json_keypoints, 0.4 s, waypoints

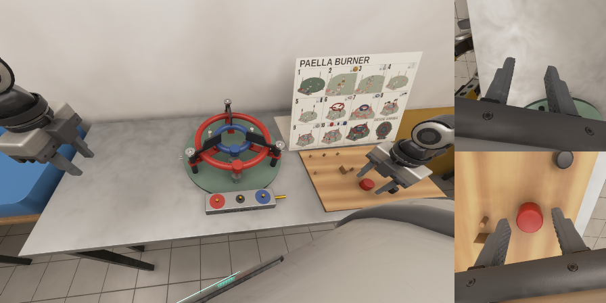R 179 -517 889, 0 0 -100, -100 -5 0, 52. L 435 193 1032, 0 0 -100, 91 -41 0, 38. Base. Head -22 52. Camera 110 -28 1343, 58 -23 -78, -37 -93 0
{"right": {"points": [178.6, -517.8, 1008.8, 214.4, -515.6, 888.8, 143.0, -519.2, 888.7]}, "left": {"points": [435.2, 193.0, 1151.7, 461.6, 181.1, 1031.7, 408.7, 204.7, 1031.7]}, "base": [0.0, 0.0, 0.000], "head": [-0.383, 0.899]}

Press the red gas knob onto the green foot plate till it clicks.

{"right": {"points": [179.3, -517.9, 998.4, 214.8, -516.8, 878.3, 143.4, -520.4, 878.5]}, "left": {"points": [435.3, 193.0, 1151.9, 461.7, 181.2, 1031.9, 408.8, 204.7, 1031.9]}}
